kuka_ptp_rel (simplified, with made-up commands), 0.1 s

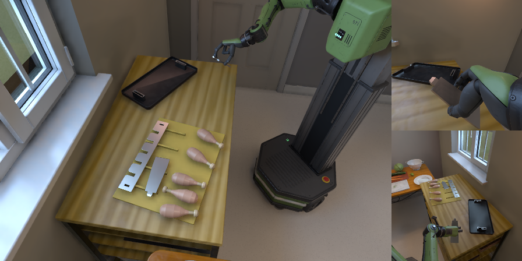R joints -29 66 132 -74 129, 418 -398 109, 55 10 -83, 34 -93 11, 45, tips 15 16 124, 24 75 126, 7 77 126, -10 43 55. Torso joints 735. Base. Camera 1090 567 913, -32 -57 -76, -88 47 1

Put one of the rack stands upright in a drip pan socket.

PTP_REL {A1 -0.09, A2 -0.21, A3 -0.09, A4 0.12, A5 -0.14}
GRIP(30.5)
SET_torso({t1 -1.4})
